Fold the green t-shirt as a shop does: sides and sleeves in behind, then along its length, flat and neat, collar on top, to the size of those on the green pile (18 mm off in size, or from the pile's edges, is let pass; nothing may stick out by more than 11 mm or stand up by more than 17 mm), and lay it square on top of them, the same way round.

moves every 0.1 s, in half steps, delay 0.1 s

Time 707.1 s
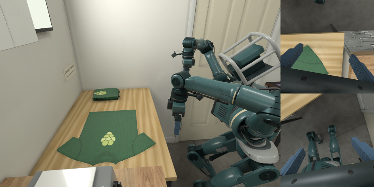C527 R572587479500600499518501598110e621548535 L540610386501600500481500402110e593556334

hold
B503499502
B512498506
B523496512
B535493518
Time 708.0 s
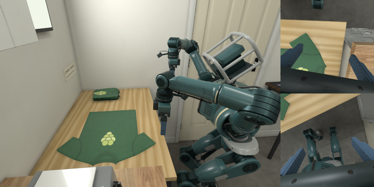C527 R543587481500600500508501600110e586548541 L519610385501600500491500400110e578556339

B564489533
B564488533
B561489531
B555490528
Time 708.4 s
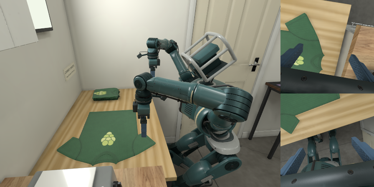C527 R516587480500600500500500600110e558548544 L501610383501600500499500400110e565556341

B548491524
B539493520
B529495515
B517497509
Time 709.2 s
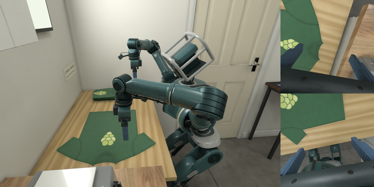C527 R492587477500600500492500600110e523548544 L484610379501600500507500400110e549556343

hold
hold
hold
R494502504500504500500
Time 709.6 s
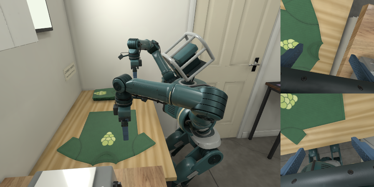C527 R491587477500600499492501600110e524548544 L484610379501600500507500400110e549556343

R488502510500510500500
R480504515500516500500
R477504519500520500500
R471506525500524500500
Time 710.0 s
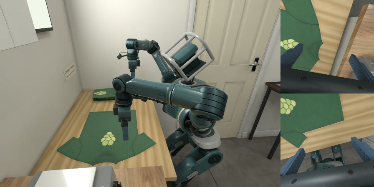C527 R488588480500600499503501600110e523549545 L484610379501600500507500400110e549556343

R465506531500530500500
R459506533500534500500e500504506
R457508535500534500500e500502504
R457508535500536500500
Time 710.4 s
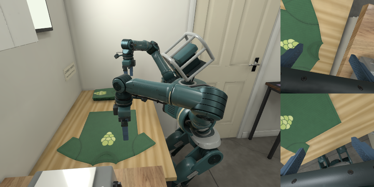C527 R480589486500600499524501597110e523550547 L484610379501600500507500400110e549556343

R455508535500536500500
R455508535502536500500
R457508535502536500500
R457508535500536502500
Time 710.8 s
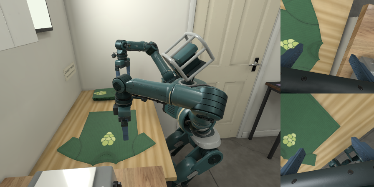C527 R471591494501600500549500587110e522552548 L484610379501600500507500400110e549556343

R455508537500536502500
R455508535500536500500
R457508533502536500500e480514501
R457506535502536500500e482514499
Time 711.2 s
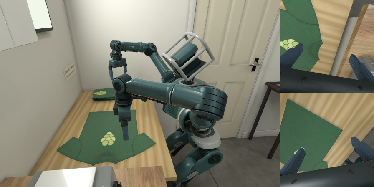C527 R461593502500600500571500571110e519553548 L484610379501600500507500400110e549556343

R455508537500536500500e486510494
R455508535500536502500
R457508535500536502500
R457508537502536500500
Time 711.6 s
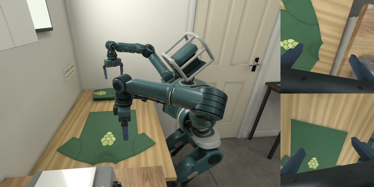C527 R450594511500600500589500546110e515556546 L484610379501600500507500400110e549556343

R457508535502536500500
R457506531500534500500
R461506531500530502500e474520493
R467506527500526502500e478518495
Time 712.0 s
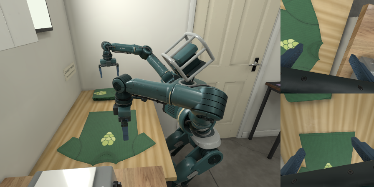C527 R442596517500600500597500524110e511558544 L484610379501600500507500400110e549556343

R475504523500522500500
R481502517502516500500
R484504511502512500500
R492502506
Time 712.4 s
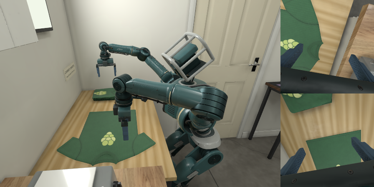C527 R437597521500600500600500510110e507561542 L484610379501600500507500400110e549556343

R498500502
hold
hold
hold
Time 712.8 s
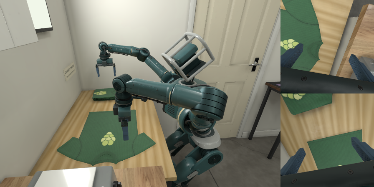C527 R436597522500600500600500508110e506561541 L484610379501600500507500400110e549556343

L500500498
L502498494500496500500
L504494488502492502500
L503490482504488504500
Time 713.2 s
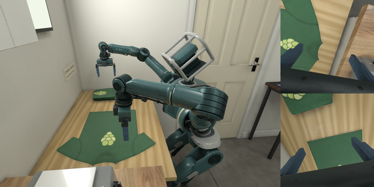C527 R436597522500600500600500508110e506561541 L484609378500600501510501401110e550556342

L505490474504484504500
L507488468506480504500e528506485
L511486464508478504500e534508485
L513486460510474504500e535514481
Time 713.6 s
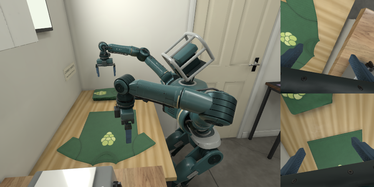C527 R436597522500600500600500508110e506561542 L486607372497600504522505403110e554558339

L515488456512472504500e539522477
L519488453512470504500e541526475
L520490451516468503500e543532473
L520494451518466503500e543538473
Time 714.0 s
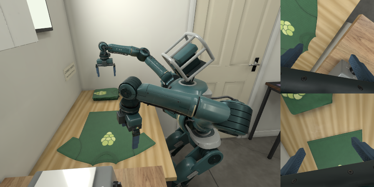C527 R436597522500600500600500508110e506561542 L489605363493599513542514410110e563562334

L523500453520466501500e541544473
L523504457524466499500e539552471
L521508461526466499500e533556471
L519514467528468497500e529562473
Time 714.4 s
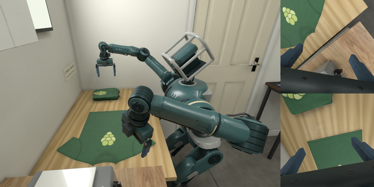C527 R436597522500600500600500508110e506561542 L494605353487595527563529428110e572572328

L515518474530470495500e521566475
L509522484532474493500
L504524492534478493500
L498526502534480491500e493574482
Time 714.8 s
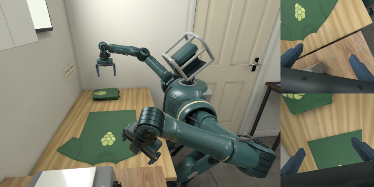C527 R436597522500600500600500508110e506561542 L497609348482588545577540451110e576586323

L492526512532484487500e480574485
L487524524532490485500e464570487
L479520535529496483500e452568494
Re500498500 L475514545525500481500e440560498
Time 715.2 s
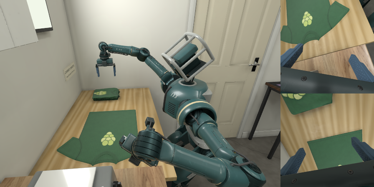C527 R436597522500600500600500508110e506561541 L494614352485576563586542470110e572602319

L472510555521502481500e432548502
L466502563517506479500e426538506
L464500567511508480500e416524513
L460496569505508480500e413516519
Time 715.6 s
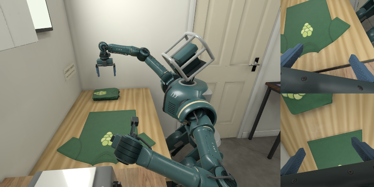C527 R436597522500600501600500508110e506561542 L488616365498567574591532473110e558613320

L456496569501510478500e411502525
L452496568497508478500e411484529
L448498566491506480500e417472533
L446500562487502482500e421466537
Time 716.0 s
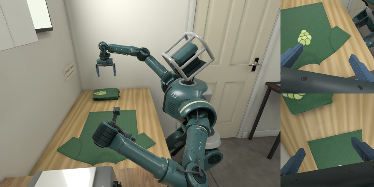C527 R436597522500600501600500508110e506561542 L478615380514567573593517467110e538613325

Re500498498 L446502558481500485500e427456540
L450502552478498487500e433446544
L451498546474496489500e445442546
L455496537472492493500e453438546
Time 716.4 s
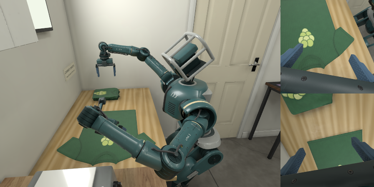C527 R436597522500600501600500508110e506561541 L467615392522575562594501465110e522604334

L459492527470490495500e465436545
L461488519468488497500e468434549
L462484513466486499500e478434549
L466480507468486503500e483436547
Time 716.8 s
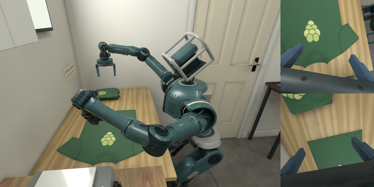C527 R436597522500600501600500508110e506561541 L458613397521587544596490474110e513590344

L470474501470484505500e493440542
L474470495470484507500e497442542
L476468493472484509500e501446540
L478466491474484509500e503452538
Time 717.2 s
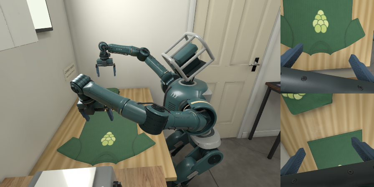C527 R436597522500600501600500508110e506561541 L451607397514596524599489488110e511577354

L482466487476484509500e505456534
L486466486478486509500e509460530
L488468486482488509500e509466526
L490472488486488508500e509472522
